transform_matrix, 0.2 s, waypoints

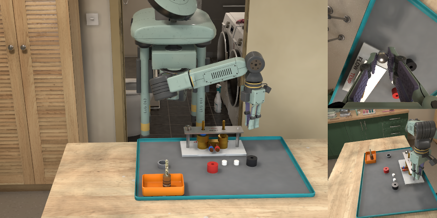R 622 279 119, 0 0 -100, 87 49 0, 22. Base. Camera 2307 -104 879, -92 2 -38, 3 100 0
matrix: -0.490 0.872 0.001 0.622 0.872 0.490 0.005 0.279 0.004 0.003 -1.000 0.119; gripper: 0.022
base: 0.000 0.000 0.000

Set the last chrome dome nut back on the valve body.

matrix: -0.822 0.569 0.001 0.623 0.569 0.822 -0.004 0.268 -0.003 -0.003 -1.000 0.131; gripper: 0.000
